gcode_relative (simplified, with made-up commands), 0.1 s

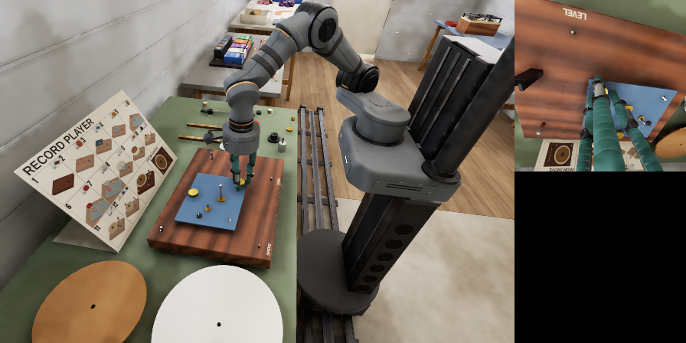R 461 139 89, 0 0 -100, -77 63 0, 36. Base. Camera 370 729 651, 5 -75 -66, -99 -12 6

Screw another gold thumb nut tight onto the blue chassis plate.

G91 G1 X0.0 Y0.0 Z0.0 A0.0 B0.0 C11.4 S36.4
